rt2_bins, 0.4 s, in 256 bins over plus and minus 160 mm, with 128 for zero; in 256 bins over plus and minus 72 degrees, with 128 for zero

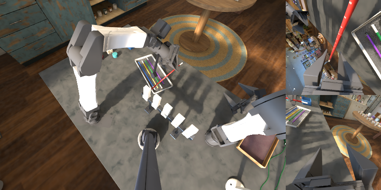R 280 -360 122, 84 42 -35, 55 -69 48, 75. L 345 -77 129, 6 -78 -63, 43 59 -69, 37. Camera -96 11 627, 47 8 -88, 17 -99 0

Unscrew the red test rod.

0 128 128 128 128 128 128 0 132 129 141 71 160 120 129
